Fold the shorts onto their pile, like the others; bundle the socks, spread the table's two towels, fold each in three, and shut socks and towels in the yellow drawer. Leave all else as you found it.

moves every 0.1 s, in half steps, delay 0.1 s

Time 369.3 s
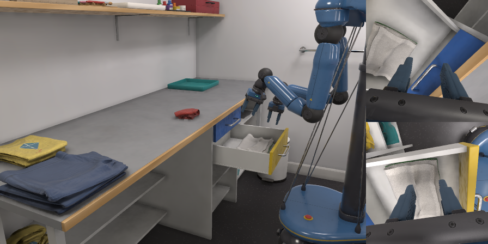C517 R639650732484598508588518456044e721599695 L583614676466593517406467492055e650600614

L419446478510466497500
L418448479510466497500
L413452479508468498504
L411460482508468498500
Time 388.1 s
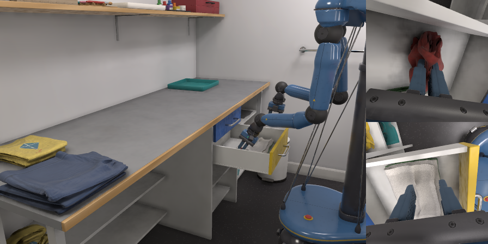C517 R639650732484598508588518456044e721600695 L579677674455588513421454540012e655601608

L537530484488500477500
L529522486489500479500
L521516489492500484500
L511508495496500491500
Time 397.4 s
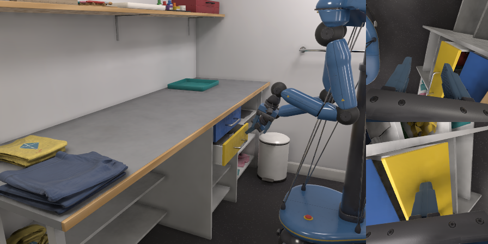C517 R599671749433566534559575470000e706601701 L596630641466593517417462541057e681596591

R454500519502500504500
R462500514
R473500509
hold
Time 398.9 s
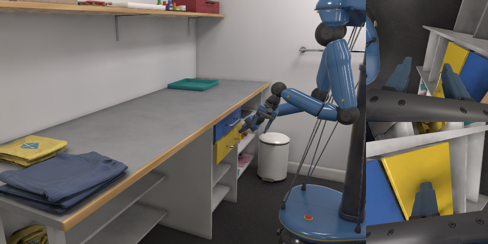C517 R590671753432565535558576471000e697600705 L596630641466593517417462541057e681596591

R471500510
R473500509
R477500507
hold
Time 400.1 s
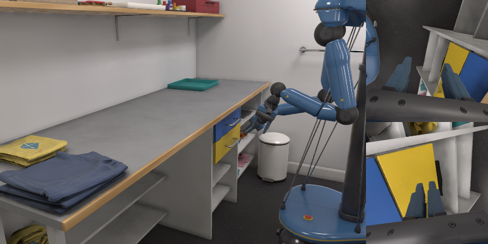C517 R601669748436570532562572469014e708601701 L595630641466593517417462541057e681596591

R560450472492500484513
R558446473492500484500
R558444473491500482505
R558444473492500484500
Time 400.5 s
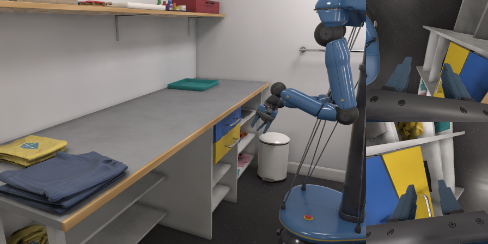C517 R616657740446580527571560464046e722599695 L596631641466593517417462541057e681596591

R558444473492500484505
R556442474492500484500
R555440475492500484504
R555440477492500484500
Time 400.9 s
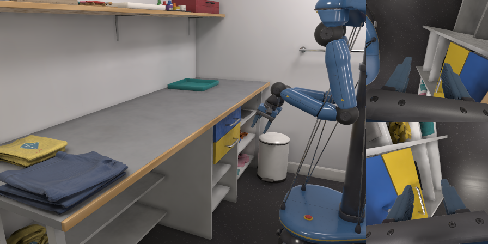C517 R629644734456587522578549461055e729597692 L596630641466593517417462541057e681596591

R552440478493500486503
R540450482494500487500
R528464488496500491500
R513480496497500495500
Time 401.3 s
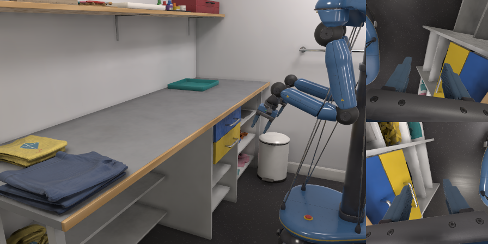C517 R639632730465592517582539459058e732597691 L596630641466593517417462541057e681596591

R504494498
hold
hold
hold
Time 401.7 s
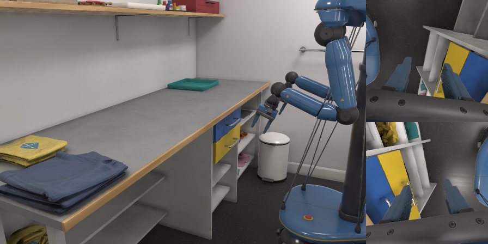C517 R640631730466593517583537458058e731597691 L596630641466593517417462541057e681596591

hold
hold
hold
hold
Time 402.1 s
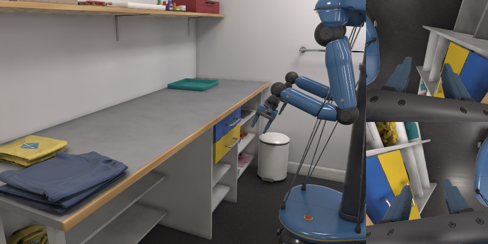C517 R640631730466593517583537458058e731597691 L596630641466593517417462541057e681596591

hold
hold
hold
hold
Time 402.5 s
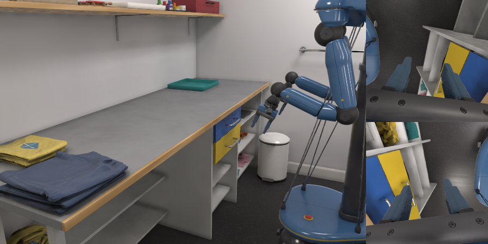C517 R640631730466593517583537458058e731597691 L596630641466593517417462541057e681596591

done
